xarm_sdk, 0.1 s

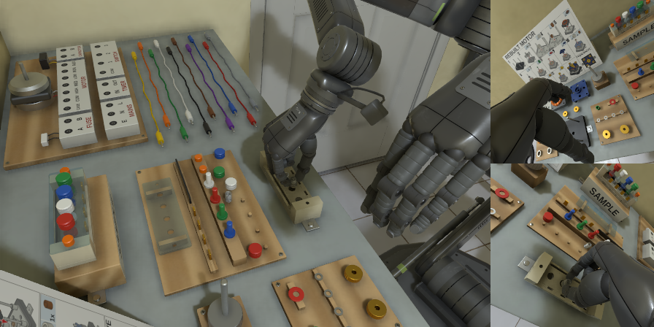R 500 -213 44, -15 3 -99, 97 -17 -15, 1, tips 15 34 125, 16 57 126, 6 43 69, -10 41 61, -21 40 56. L 531 12 240, 0 0 -100, -100 0 0, 96, tips 15 12 123, 21 -106 124, 4 -106 125, -13 -107 122, -28 -104 102. Camera 825 158 517, -39 -63 -67, -86 51 2
right.set_servo_cartesian([499.6, -212.7, 43.9, -171.4, -0.1, 79.8])
right.set_gripper_position(9)
right.move_thumb(15.1, 34.3, 124.6)
right.move_index(16.3, 57.2, 126.0)
right.move_middle(6.2, 43.4, 68.6)
right.move_ring(-9.6, 40.8, 61.0)
right.move_little(-21.4, 39.6, 55.7)
left.set_servo_cartesian([530.8, 11.9, 240.0, 179.9, 0.1, -90.0])
left.set_gripper_position(850)
left.move_thumb(15.0, 12.0, 123.1)
left.move_index(21.1, -105.6, 124.2)
left.move_middle(3.9, -106.2, 125.3)
left.move_ring(-12.6, -106.9, 121.5)
left.move_little(-28.2, -104.4, 102.2)

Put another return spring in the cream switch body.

right.set_servo_cartesian([500.5, -213.6, 41.6, -171.4, -0.1, 79.8])
right.set_gripper_position(0)
right.move_thumb(15.9, 39.2, 123.1)
right.move_index(17.0, 52.4, 124.7)
right.move_middle(6.2, 43.3, 68.4)
right.move_ring(-10.0, 40.1, 61.5)
right.move_little(-21.1, 39.5, 55.6)
left.set_servo_cartesian([530.6, 11.7, 240.1, 179.9, 0.1, -90.0])
